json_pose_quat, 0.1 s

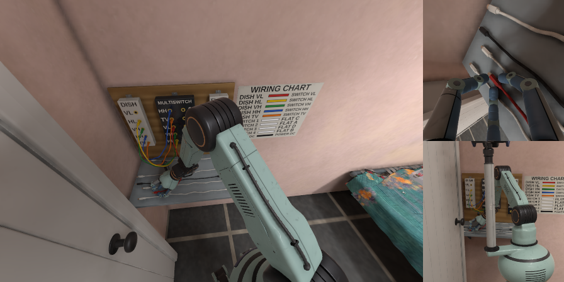R 482 275 863, 18 67 -72, -17 -70 -69, 21, tips 0 -18 146, 16 9 147, -16 9 147. Base. Head -25 43. Camera 47 175 1544, 66 -31 -69, -42 -91 0
{"arm": {"position": [0.482, 0.275, 0.863], "rotation": [0.371, -0.920, 0.112, -0.051], "gripper": 0.021, "thumb": [0.000, -0.018, 0.146], "index": [0.016, 0.009, 0.147], "middle": [-0.016, 0.009, 0.147]}, "base": [0.000, 0.000, 0.000], "head": [-0.434, 0.759]}

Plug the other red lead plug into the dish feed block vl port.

{"arm": {"position": [0.483, 0.277, 0.863], "rotation": [0.375, -0.916, 0.129, -0.055], "gripper": 0.022, "index": [0.016, 0.009, 0.146], "middle": [-0.016, 0.010, 0.147]}}
